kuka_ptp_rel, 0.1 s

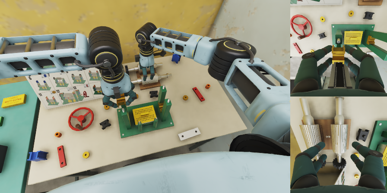R joints 72 20 -86 60 -104 80 41, 570 -130 96, 0 0 -100, -100 0 0, 64, tips 19 -40 131, 19 40 131, -19 40 131, -19 -40 131. L joints 94 23 -95 114 -88 86 1, 361 13 233, 0 1 -100, -1 -100 -1, 25, tips 19 20 130, 19 -21 131, -19 -21 131, -19 20 131. Torso joints 770. Base. Camera 120 -16 652, 48 -12 -87, -23 -97 0

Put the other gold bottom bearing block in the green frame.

R: GRIP(63.8)
L: PTP_REL {A1 -0.54, A2 -0.05, A3 -0.56, A4 -0.05, A5 -0.76, A6 -0.51, A7 0.04}
L: GRIP(10.2)
